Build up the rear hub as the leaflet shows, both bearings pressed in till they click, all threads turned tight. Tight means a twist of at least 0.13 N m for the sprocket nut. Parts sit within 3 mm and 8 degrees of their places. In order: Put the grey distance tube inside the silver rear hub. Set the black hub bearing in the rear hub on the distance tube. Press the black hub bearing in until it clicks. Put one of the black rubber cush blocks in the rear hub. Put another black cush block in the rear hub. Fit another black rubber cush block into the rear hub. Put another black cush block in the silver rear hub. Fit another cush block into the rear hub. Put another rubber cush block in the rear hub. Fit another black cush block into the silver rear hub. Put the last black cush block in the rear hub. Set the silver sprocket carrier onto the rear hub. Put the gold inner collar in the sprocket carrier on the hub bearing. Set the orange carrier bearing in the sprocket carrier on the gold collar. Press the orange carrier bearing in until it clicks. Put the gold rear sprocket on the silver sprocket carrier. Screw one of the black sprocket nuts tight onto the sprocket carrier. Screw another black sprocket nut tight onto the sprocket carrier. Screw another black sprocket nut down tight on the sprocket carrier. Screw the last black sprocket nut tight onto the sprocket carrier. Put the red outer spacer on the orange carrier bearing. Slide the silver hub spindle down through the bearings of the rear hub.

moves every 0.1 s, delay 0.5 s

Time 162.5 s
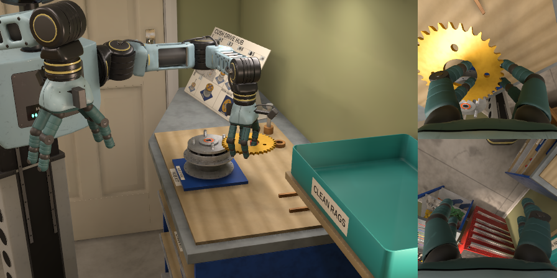C524 R439601469500600500573500568112t519434631i519566631m481566631r481434631e373566503 L520656592501600499471499404045t519530630i519469631m481470631r481531631e494610664

L483515514501486501500
L492521506
L496520502
L497514501
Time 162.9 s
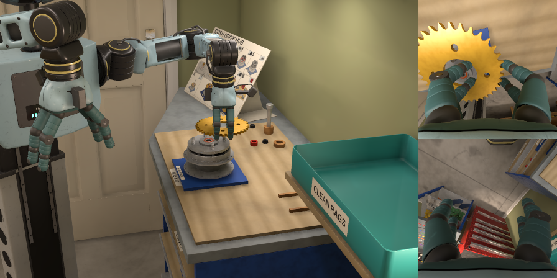C524 R439601469500600500573500568112t519434631i519566631m481566631r481434631e373566503 L507649602501600499511499401045t519530630i519469631m481470631r481531631e487606675

L498508501
hold
hold
hold
